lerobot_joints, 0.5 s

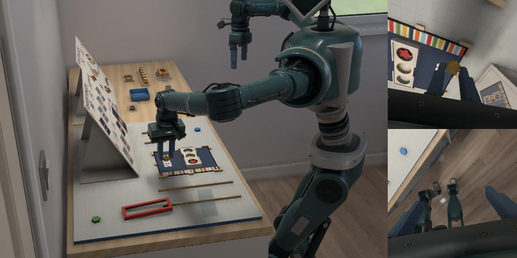R joints 107 52 -88 120 -73 98 -111, 371 -190 258, 0 0 -100, 0 -100 0, 110. L joints 99 69 -114 108 -90 63 -10, 444 323 81, 13 -14 -98, 73 68 0, 24. Torso joints 432. Base. Camera -264 1711 871, 37 -84 -41, -92 -39 -2
{"right_j1.pos": 106.7, "right_j2.pos": 51.8, "right_j3.pos": -87.6, "right_j4.pos": 119.7, "right_j5.pos": -73.2, "right_j6.pos": 98.2, "right_j7.pos": -110.6, "right_grip.pos": 100, "left_j1.pos": 98.6, "left_j2.pos": 69.4, "left_j3.pos": -113.7, "left_j4.pos": 107.5, "left_j5.pos": -90.0, "left_j6.pos": 63.1, "left_j7.pos": -10.1, "left_grip.pos": 22, "t1.pos": 432.1, "forward.pos": 0.0, "left.pos": 0.0, "turn_left.pos": 0.0}

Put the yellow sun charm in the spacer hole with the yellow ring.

{"right_j1.pos": 106.6, "right_j2.pos": 51.8, "right_j3.pos": -87.6, "right_j4.pos": 119.8, "right_j5.pos": -73.3, "right_j6.pos": 98.1, "right_j7.pos": -110.5, "right_grip.pos": 100, "left_j1.pos": 94.4, "left_j2.pos": 57.1, "left_j3.pos": -113.6, "left_j4.pos": 118.3, "left_j5.pos": -102.2, "left_j6.pos": 60.9, "left_j7.pos": 22.9, "left_grip.pos": 17, "t1.pos": 432.5, "forward.pos": -0.1, "left.pos": 0.1, "turn_left.pos": 0.0}
